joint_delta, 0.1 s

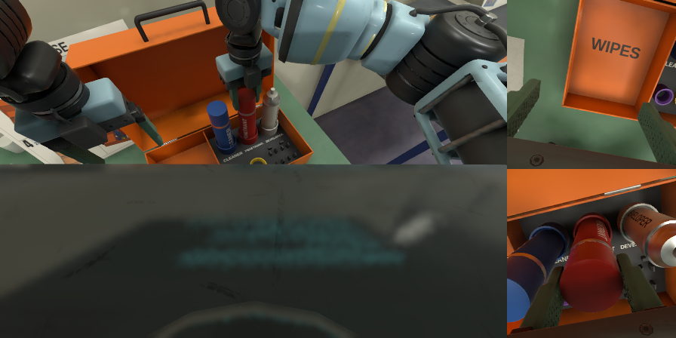R joints 106 8 -84 84 87 -95 47, 478 20 181, 1 1 -100, 47 -88 -1, 51. L joints 132 63 -97 142 -71 91 -74, 290 239 240, 0 0 -100, 46 -89 0, 100. Torso joints 474. Base. Head 0 66. Camera 126 0 521, 41 0 -91, 0 -100 0

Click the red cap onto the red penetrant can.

R497500498500497502500497 L499500500500499500500500 B500500500 E501499
